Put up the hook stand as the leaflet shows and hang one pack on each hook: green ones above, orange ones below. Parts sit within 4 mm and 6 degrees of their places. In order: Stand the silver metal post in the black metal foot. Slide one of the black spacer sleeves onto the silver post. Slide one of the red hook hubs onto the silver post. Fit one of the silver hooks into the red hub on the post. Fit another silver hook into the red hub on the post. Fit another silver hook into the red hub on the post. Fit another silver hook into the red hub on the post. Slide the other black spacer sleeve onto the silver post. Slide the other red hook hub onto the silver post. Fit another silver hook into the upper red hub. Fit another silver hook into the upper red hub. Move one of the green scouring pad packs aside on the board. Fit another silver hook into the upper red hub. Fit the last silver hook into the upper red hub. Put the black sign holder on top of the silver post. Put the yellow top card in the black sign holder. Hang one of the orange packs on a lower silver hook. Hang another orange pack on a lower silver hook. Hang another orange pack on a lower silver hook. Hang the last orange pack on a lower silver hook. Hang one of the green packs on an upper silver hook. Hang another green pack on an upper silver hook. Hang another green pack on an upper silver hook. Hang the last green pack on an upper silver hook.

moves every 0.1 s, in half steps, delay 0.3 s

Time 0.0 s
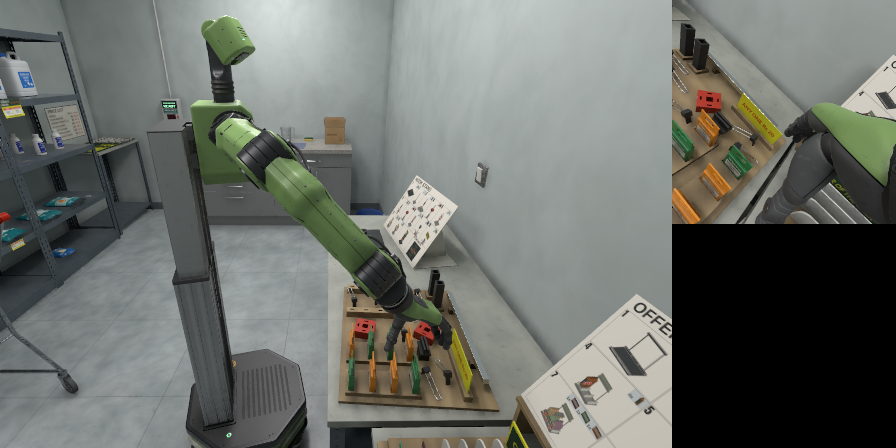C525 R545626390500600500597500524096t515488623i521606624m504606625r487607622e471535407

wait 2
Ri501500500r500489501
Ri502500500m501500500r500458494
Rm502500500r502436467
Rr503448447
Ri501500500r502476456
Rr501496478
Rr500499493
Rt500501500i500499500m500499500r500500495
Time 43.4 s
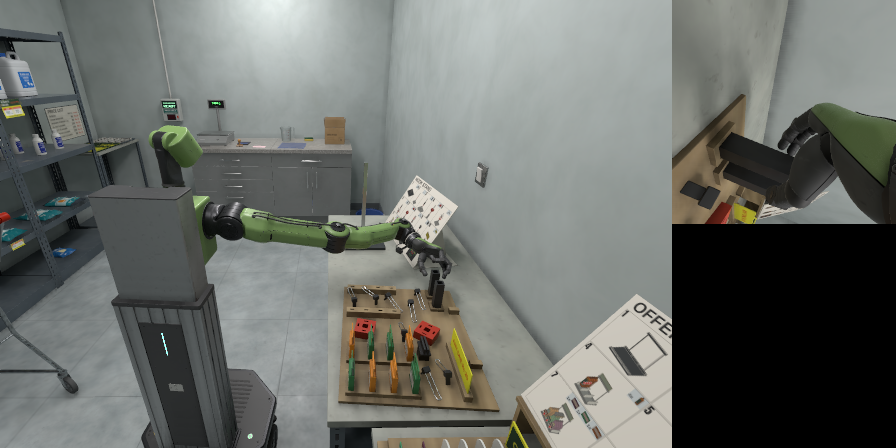C525 R588653499494533406600499494050t515515624i523579626m506579626r490540566e502627512

Re499496502
hold
hold
Rt500505500i500496500m500495500
Rt500506500i500495500
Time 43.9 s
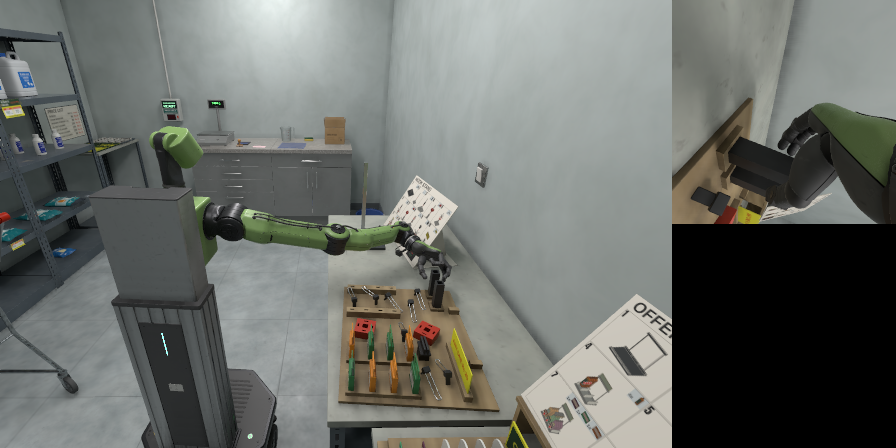C525 R588655499495533406600499494050t515515624i523579626m506579626r490540566e502628512

Ri500494500m500494500
Rt500504500i500494500m500494500
Rt500504500i500494500m500494500
Ri500494500m500494500
Rt500504500i500494500m500494500
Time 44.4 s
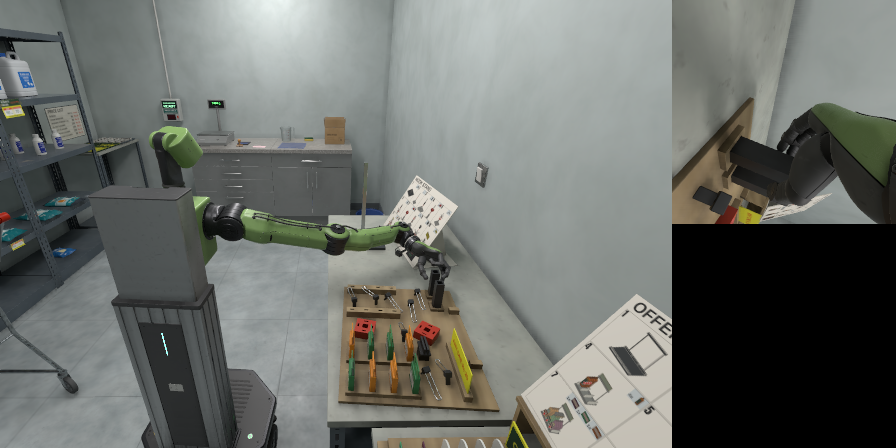C525 R588656499495533406600499494040t515520624i523574626m506574626r490540566e502629512

Rt500504500i500494500m500494500
Rt500504500i500494500m500494500
Rt500504500i500493500m500494500
Rt500501500i500498499m500499499
Rt501511497i499494497m500496497r500500499
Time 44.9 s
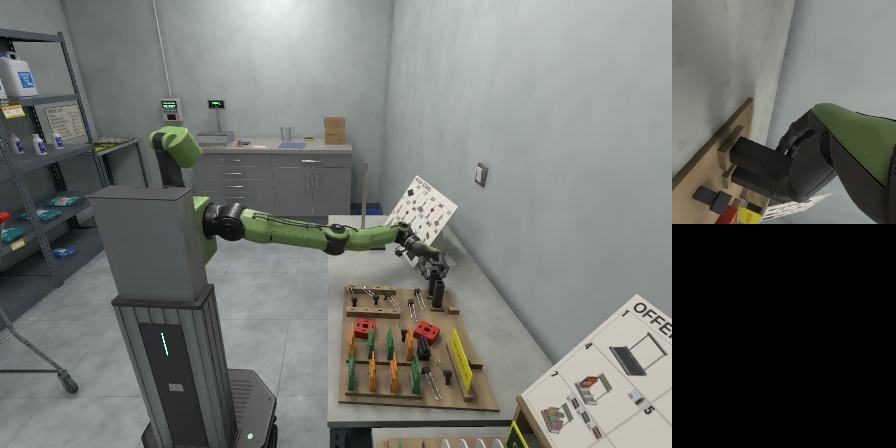C525 R588656499495533406600499494025t515525624i523565626m506564626r490540566e502629513

Rt502522494i499491496m499492496r500500497
Rt503527491i498487496m499489495
Rr500500497
Ri498486495m500488495r500500497
R500496500e500494500
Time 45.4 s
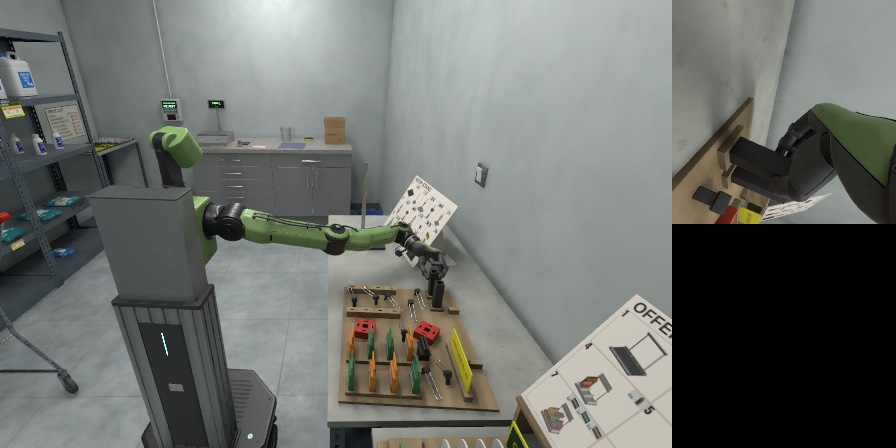C525 R588656499495533406600499494022t515526624i523563625m506562625r490540565e502629512

R500490500t502525492r500500497e500488500
R500480500500500500500e500480500
R497472500r500501497e500472500
R497466500e500464500
R498460499e500460500
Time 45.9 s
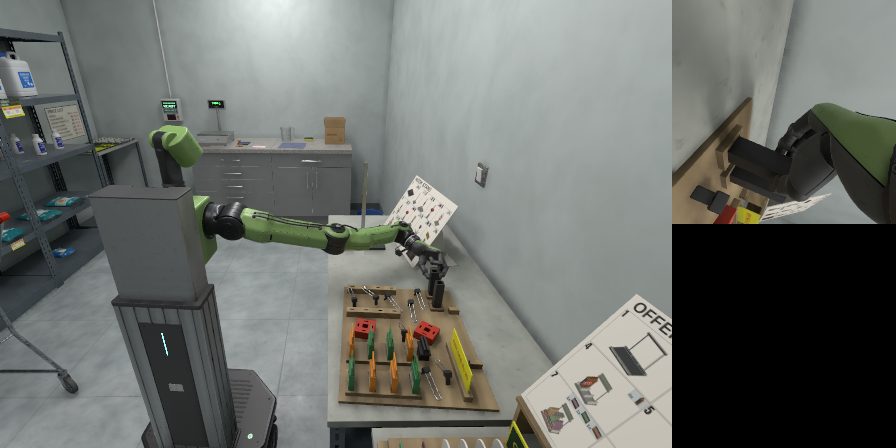C525 R588655499495533406600499494021t515527624i524562625m507562625r490540561e502627512

R500454500i498487496r500501498e500456500
R500446500e500452500
R499446502e500452500
R499450502e500454500
R498454499e500456500
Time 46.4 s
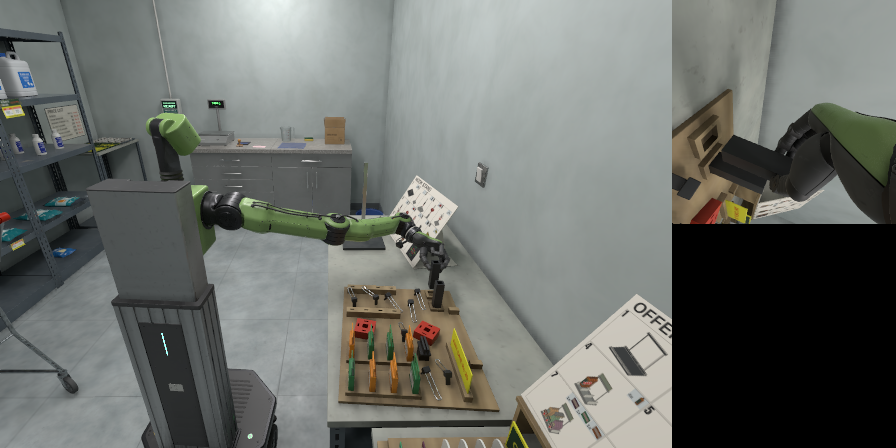C525 R588645499495533406600499494021t515527624i524562625m507562625r490541557e502618512

R498456499e500456500
R498452499t504525491r500501500e500454500
R497454500e500456500
R499454502e500456500
R500454500e500456500
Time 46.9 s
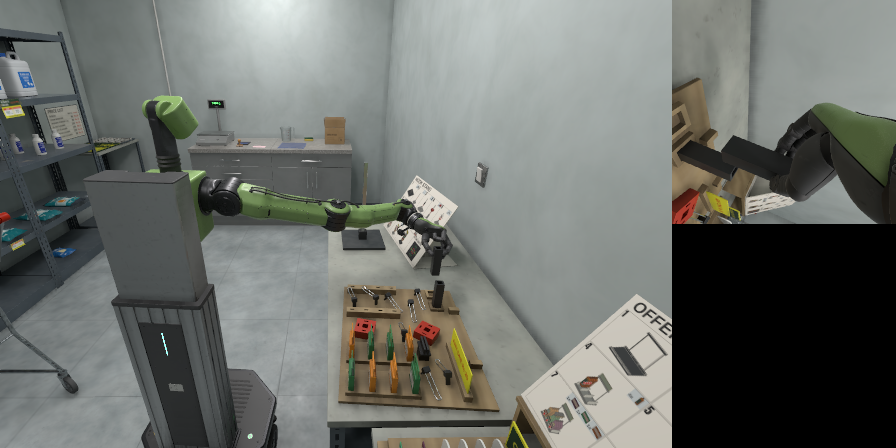C525 R588632499495533406600499494021t515527624i524562626m507562625r490542556e502605512

R498456499e500456500
R498456499e500456500
R498456499e500456500
R500452500e500454500
R499452502e500456500
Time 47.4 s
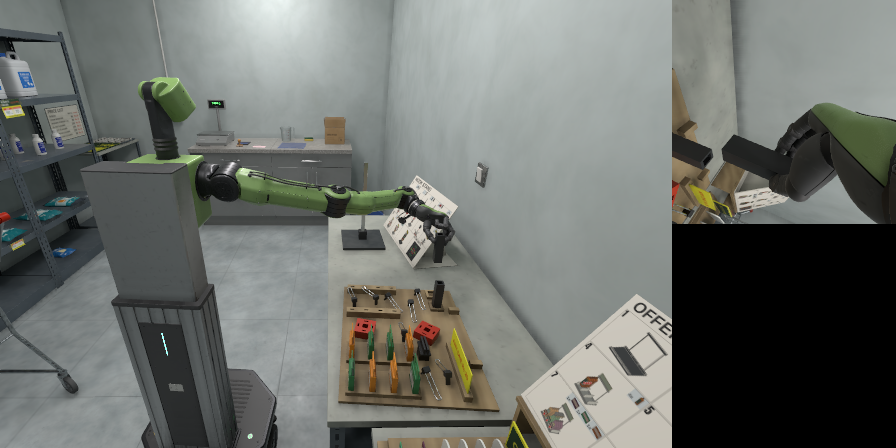C525 R588619499495533406600499494020t516527624i524563626m507562625r490543556e502592512

R499456502e500458500
R498458499e500458500
R498456499e500456500
R498454499e500456500
R497452500e500454500
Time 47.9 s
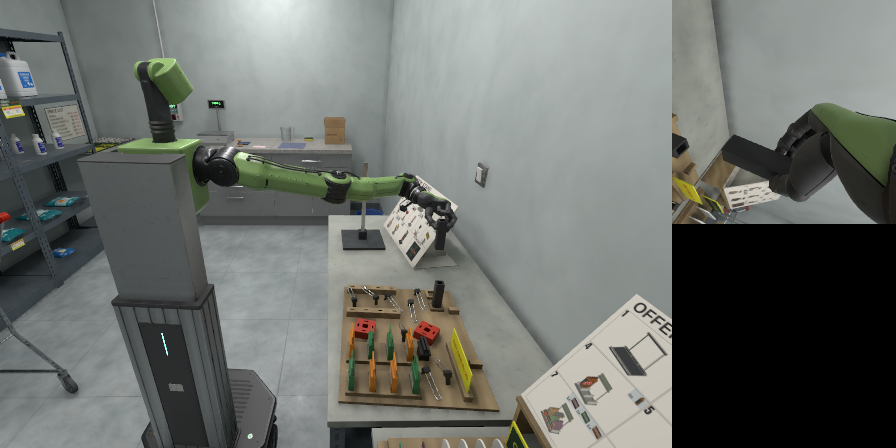C525 R588607499495533406600499494020t516527624i524563626m507562625r490543556e502580512

R497454500e500456500
R500454500e500456500
R500458500e500458500
R498454499e500456500
R497454500e500456500
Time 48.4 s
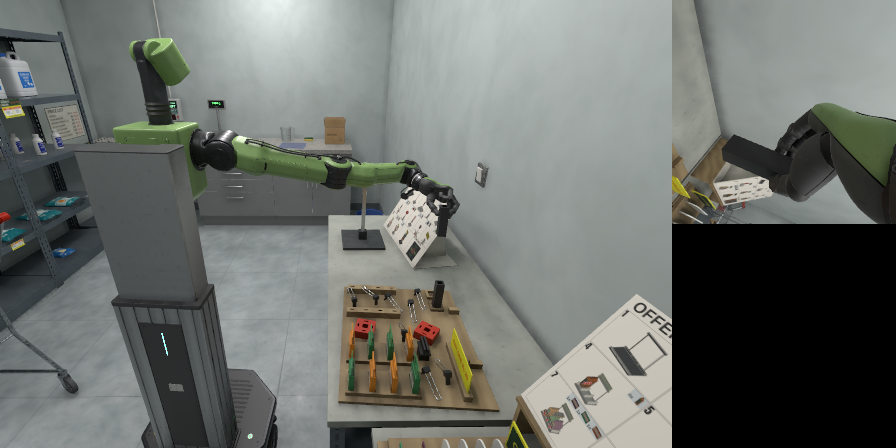C525 R588595499494533406600499494020t516527624i524563626m507562625r490543556e502568512

R497452500e500454500
R499452502e500454500
R500456500e500456500
R498464499e500460500
R498470499e500466500
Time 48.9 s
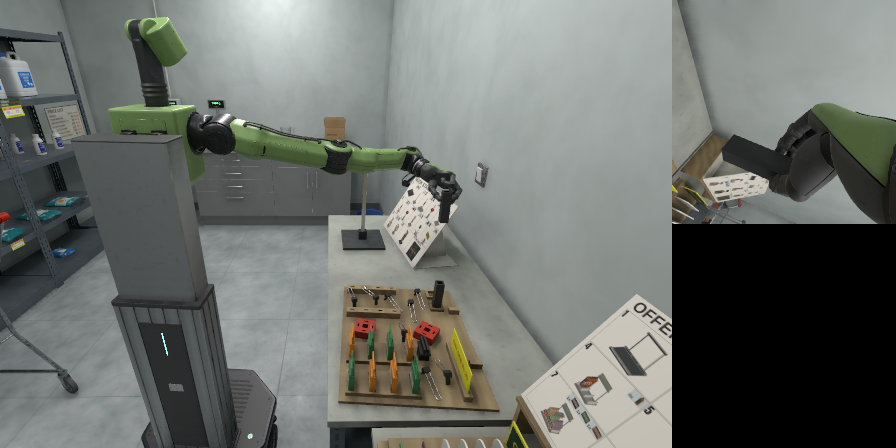C525 R588583499494533406600499494020t516527624i524563626m507562625r490543556e502556512

R500478500e500474500
R500486500e500484500
R500492500
hold
hold
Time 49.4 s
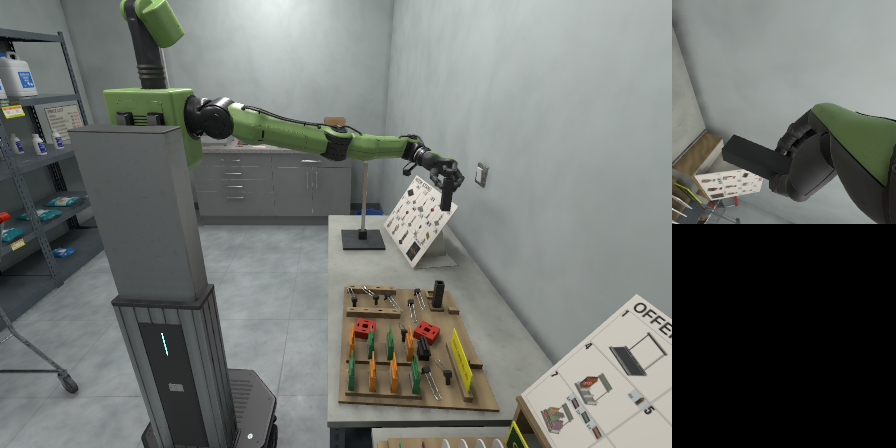C525 R588574499495533406600499494020t516527624i524563626m507562625r490543556e502546513

hold
hold
Ri497486495 B492500505
R499498502 B477500514
B462499523
B452499529
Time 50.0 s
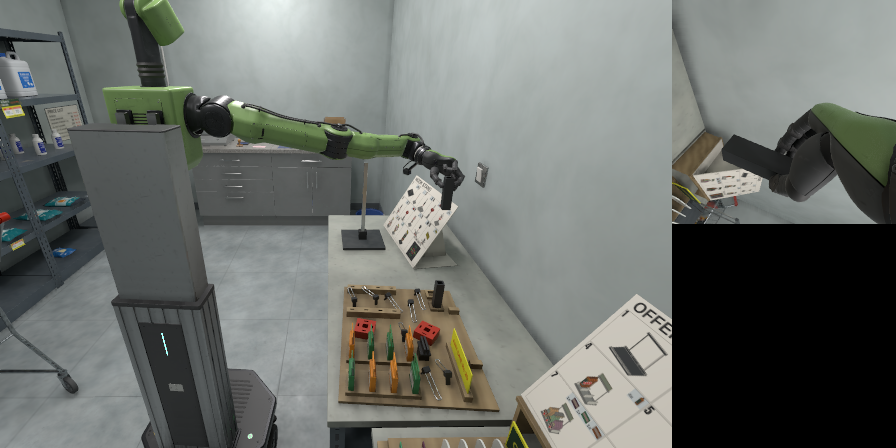C525 R588573499495533406600499494020t516527624i524563626m507562625r490543556e502545513

R496496489 B448499530
B450499529
R502500504 B461499525
B476500516
R501500508
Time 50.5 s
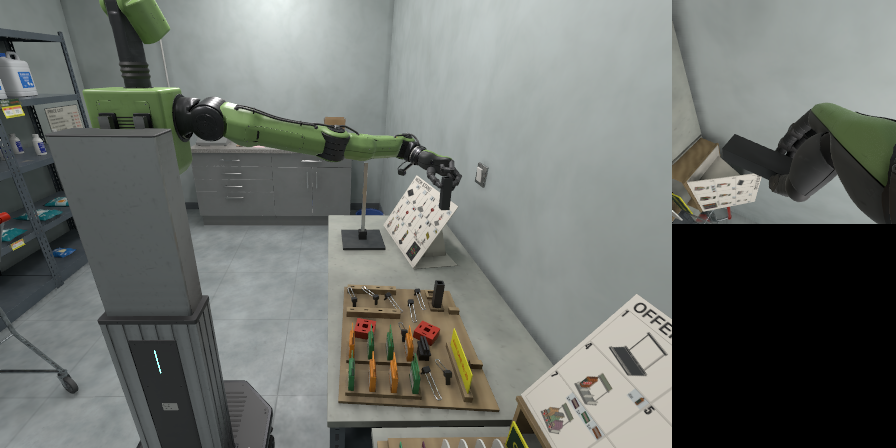C525 R586573497503533406600499503020t516527624i523563626m507562625r490543556e499545503

hold
hold
hold
hold
R497506519502492504500
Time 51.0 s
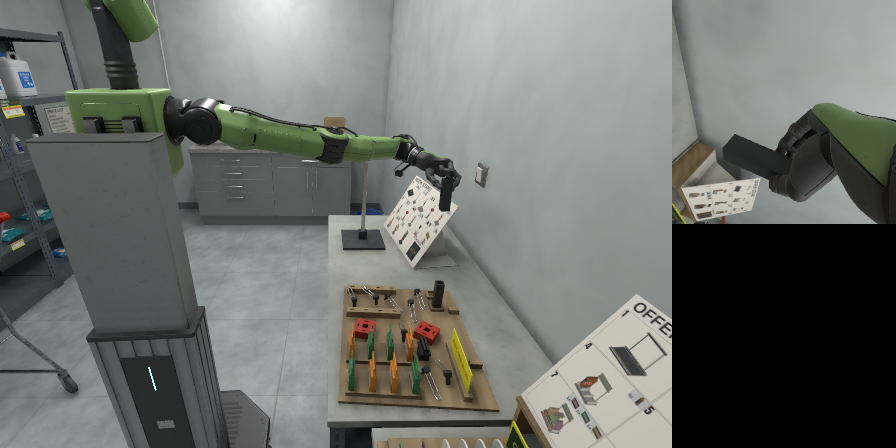C525 R586573496508533406600499508020t516527624i523563626m507562625r490543556e498545498

R496514549501482508500
R491518576501474511500
R485518589501470514500
R481518594501466514500
R478514594503466513500
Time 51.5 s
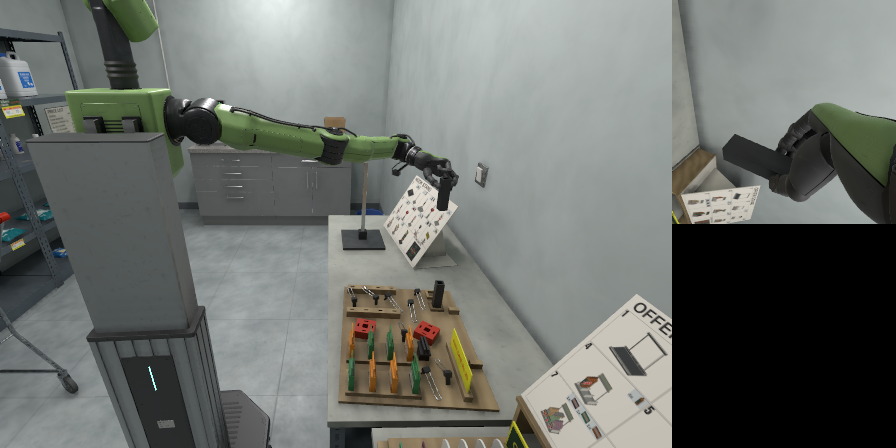C525 R585574501513534407599502514020t516527624i523563626m507562625r490543556e498546499

R474512596504466511500
R470508598502464510500
R469502596502464507500
R466496597503464505500
R462488596503464505500t502525492m498489496
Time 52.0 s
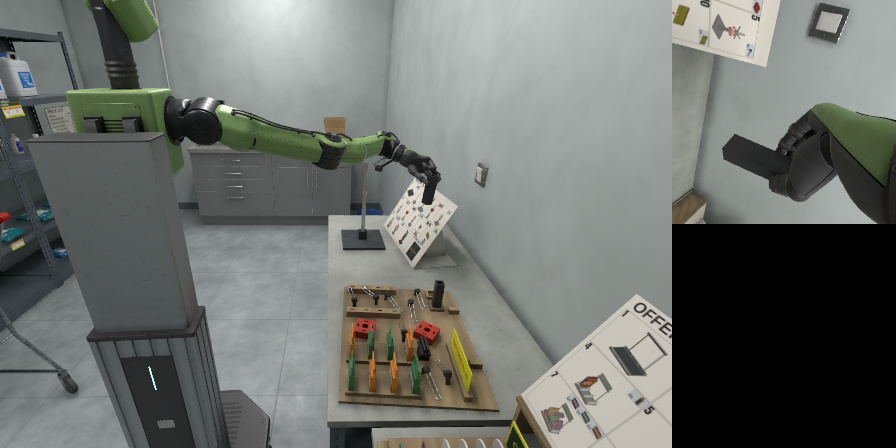C525 R581579527536538415589513543020t516527624i523563626m507562625r490543556e496551501

R458482593502464504500
R454476592503464503500
R450474591503464500500
R448468587504466498500
R446466583504466498500
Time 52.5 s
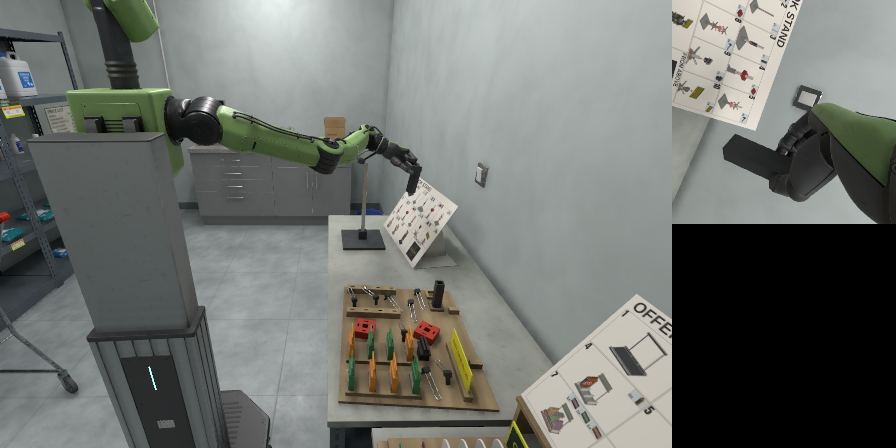C525 R573577553560542432569516571021t515527624i523563626m506562625r490543556e494554505

R443460580504466495500
R440456578505466494500
R438452574506468492500
R438448568506468492500
R436448564506468490500
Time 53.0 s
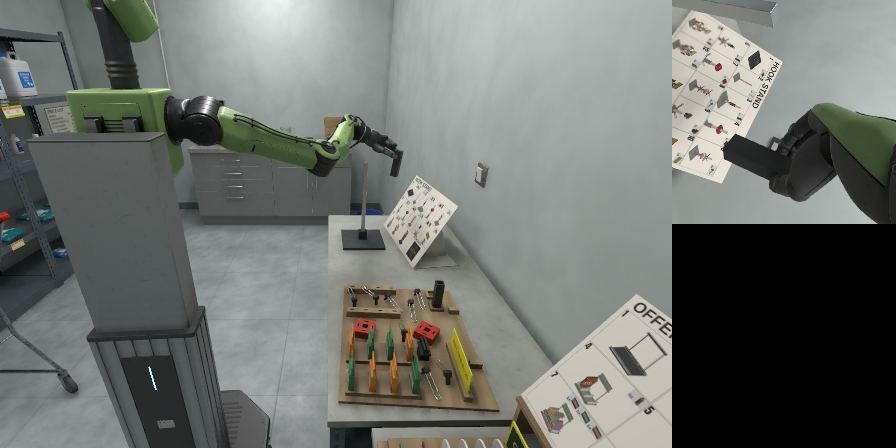C525 R560569578579543456542513590021t515527624i523563626m505562625r490543556e491558509

R434446560506468490500
R432442556507470488500
R435450550507472488500
R455498532506480492500
R477550515503488500500
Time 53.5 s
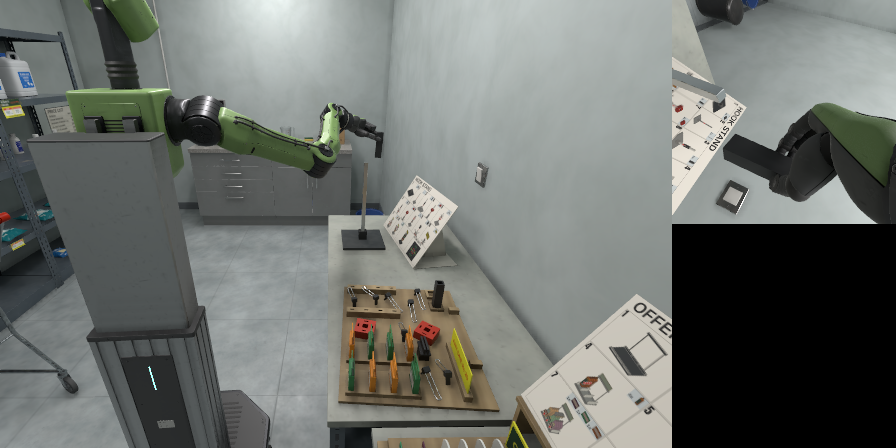C525 R543555597592537485515505599021t515527624i523563626m505562625r490543556e488560514

R493566502500492503500t501525492
R500556497
R500530497
R497510500
R496500502500500500500
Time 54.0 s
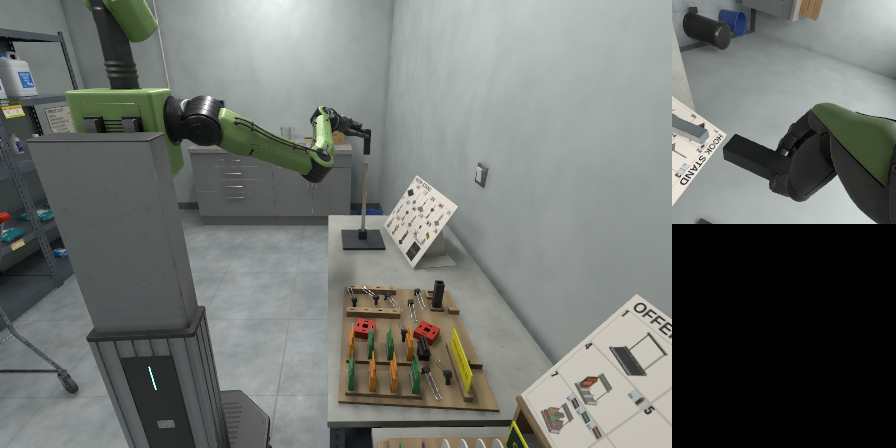C525 R533557605594533502498501600021t515527624i523563626m505562625r490543556e487564512

hold
R500498500
R500490500
R499480502501500498500
R497474503
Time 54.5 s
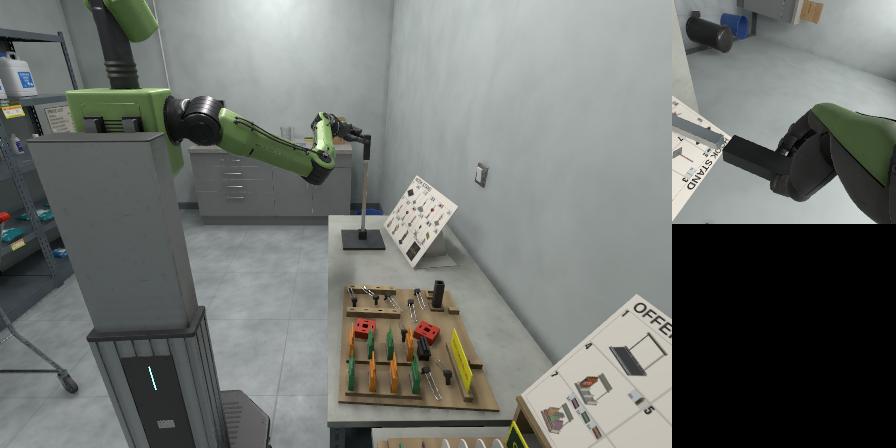C525 R533561605594534502497501600021t514527624i523562626m505562626r490543556e487565510

R497474503501502498500
R499486502
R500494500
hold
hold
